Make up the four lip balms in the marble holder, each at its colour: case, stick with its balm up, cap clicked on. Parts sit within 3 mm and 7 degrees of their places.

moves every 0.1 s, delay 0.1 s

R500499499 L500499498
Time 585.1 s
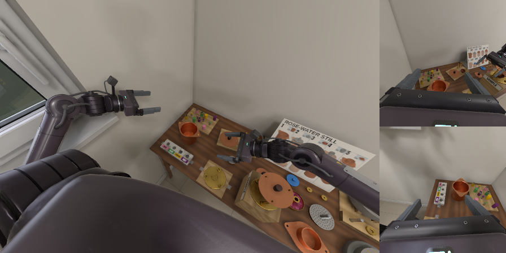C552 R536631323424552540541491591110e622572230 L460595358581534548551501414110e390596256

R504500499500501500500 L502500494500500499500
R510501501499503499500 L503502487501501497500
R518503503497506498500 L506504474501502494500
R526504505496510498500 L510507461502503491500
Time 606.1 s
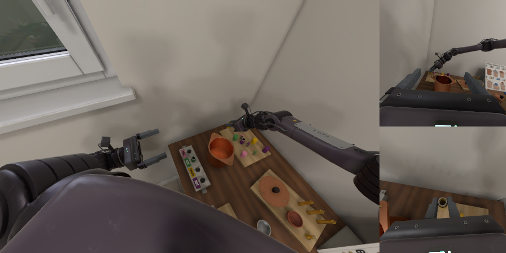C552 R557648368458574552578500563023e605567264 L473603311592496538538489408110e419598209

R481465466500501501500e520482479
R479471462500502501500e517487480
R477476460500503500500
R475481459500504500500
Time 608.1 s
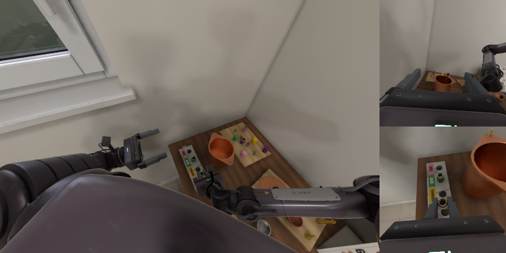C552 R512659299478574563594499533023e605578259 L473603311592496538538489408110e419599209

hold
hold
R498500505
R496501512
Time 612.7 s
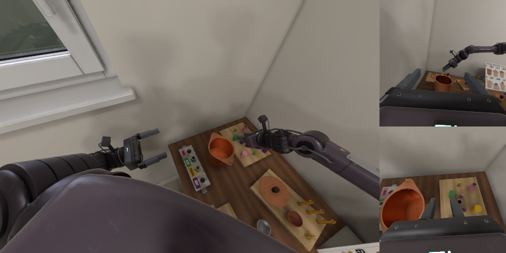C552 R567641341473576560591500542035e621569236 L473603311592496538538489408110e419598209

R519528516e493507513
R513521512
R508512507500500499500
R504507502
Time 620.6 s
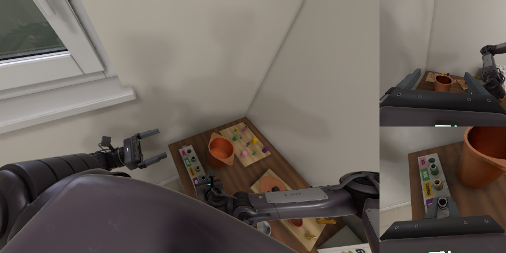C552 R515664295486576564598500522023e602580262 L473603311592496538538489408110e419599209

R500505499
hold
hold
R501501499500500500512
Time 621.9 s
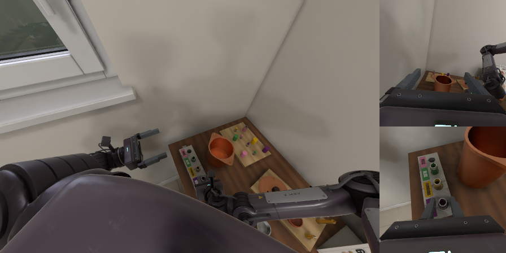C552 R515663295486576563598500522035e602580262 L473603311592496538538489408110e419599209

R506461508500501500500
R512461515501502500500
R517463520501502500500e510518466
R520464526501502500500e502517478
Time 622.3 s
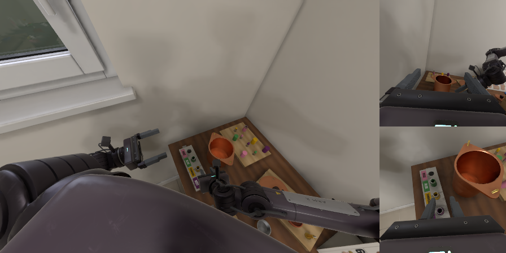C552 R519647300487576564598500520035e611584248 L473603311592496538538489408110e419599210

R525466531501502500500e497514487
R530471533500503499500e499506497
R533476535500503499500e501499500
R535484538501503500500
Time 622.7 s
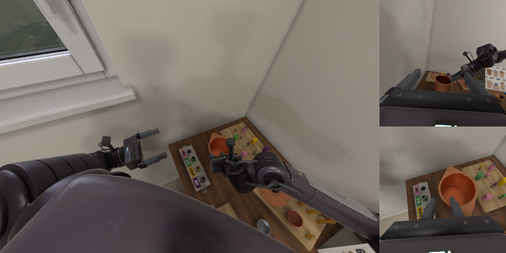C552 R530633314489575565599500516035e611589241 L473603311592496538538489408110e419599209

R537493538501503500500
R539499538501504499500
R538505537501504500500
R537509537501504500500
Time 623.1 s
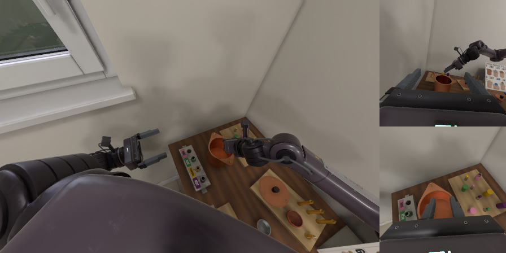C552 R547631332493575566599500511035e614585240 L473603311592496538538489408110e419599209

R536513536501503500500
R535516536501504500500
R535518536501504500500
R534520536501504500500
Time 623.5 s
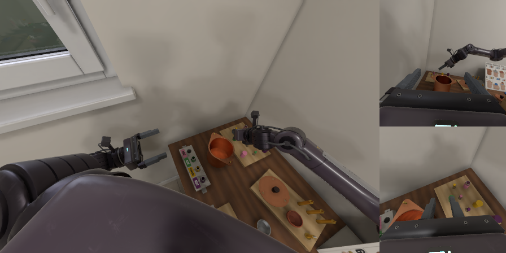C552 R563638348496574567600500505035e614584241 L473603311592496538538489408110e419598209

R534521535501504500500
R534522533501503500500
R533523531501502500500
R528522527
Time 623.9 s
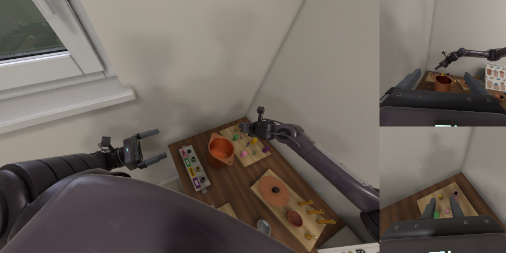C552 R579648364500574567600501500035e610585246 L473603311592496538538489408110e419598209

R523518522501501499500
R515512514
R508507507
R504502503
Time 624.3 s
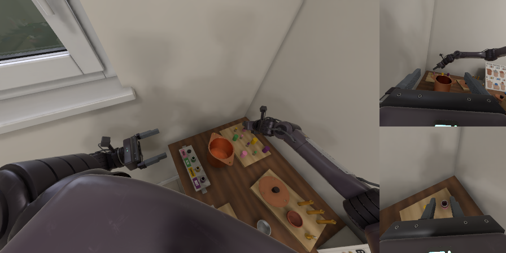C552 R588655372501574568600500499035e606586252 L473603311592496538538489408110e419598209

R501500500
hold
hold
R499506499
R499513499
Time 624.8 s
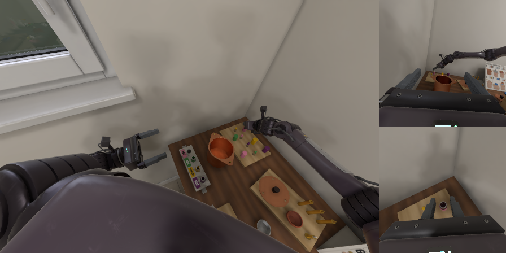C552 R588655373501573568600500499035e605586254 L473603311592496538538489408110e419598209

R500517499
R500516499
R500513498
R500509499501500500485
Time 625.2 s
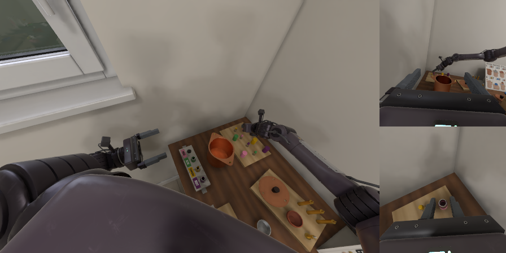C552 R588662373501573568600500499035e603588254 L473603311592496538538489408110e419598209

R500505499
R500502499
R500500499
hold
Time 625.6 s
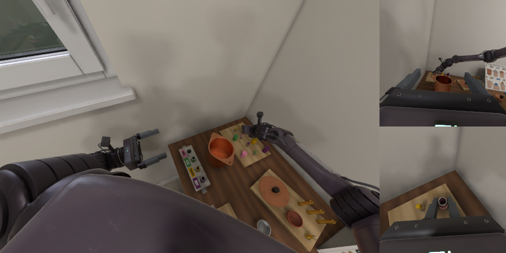C552 R588665373501573568600500499023e602589255 L473603311592496538538489408110e419598209

hold
R500500498499500500495
hold
R500500499
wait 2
R500493499
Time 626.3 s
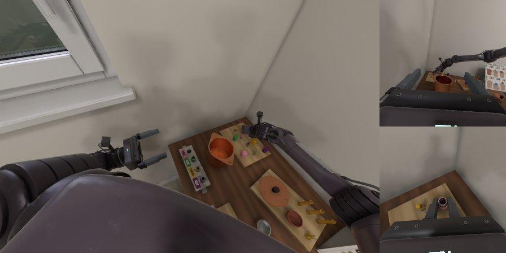C552 R588665373501573568600500499023e602589255 L473603311592496538538489408110e419598209

R500483499
R499470499
R495462496
R485459491
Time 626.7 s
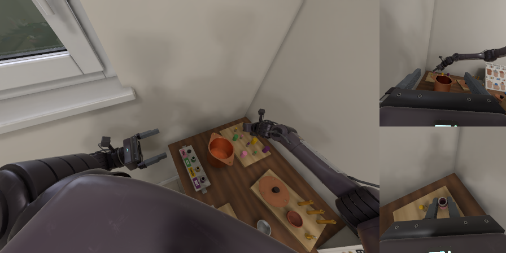C552 R588659373501574568600500499023e604587253 L473603311592496538538489408110e419598209

R473461485500499500500
R465465481500498500500
R461468479
R458472477500499500500
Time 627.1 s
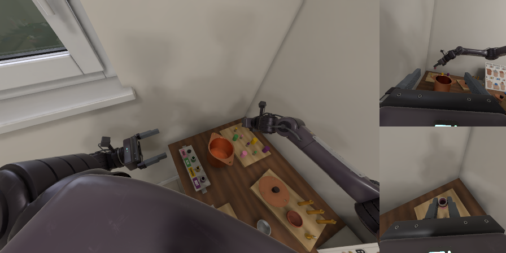C552 R578642367500573568600500500023e609583250 L473603311592496538538489408110e419598209

R457474477500498500500
R456478476
R455481475500498500500
R453487474500497500500
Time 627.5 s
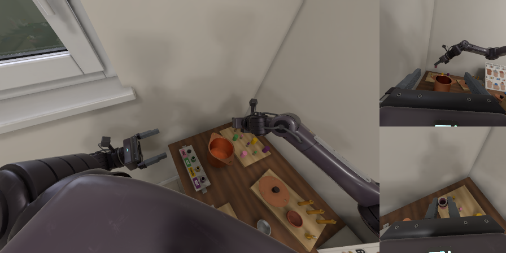C552 R559630357499573568600500502023e609583250 L473603311592496538538489408110e419598209

R452492474500497500500
R452497473500497500500
R452501473
R454507473499498501500
